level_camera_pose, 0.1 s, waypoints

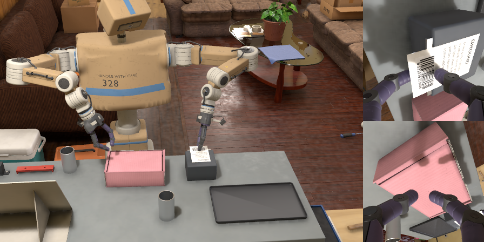R -291 998 1448, 46 89 -7, 49 -18 85, 13, tips 0 -15 146, 0 15 147. L 76 1061 1530, -21 86 -47, 7 -47 -88, 27, tips 0 22 146, 0 -21 146. Base. Camera 1142, 0 52 85, 100 0 0
R427750612546589493549482585013t500500500i500500500 L519765633479586453507453412027t500500500i500500500 B500500500

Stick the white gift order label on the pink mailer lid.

L519765633479586453507454412019t500495500i500504500
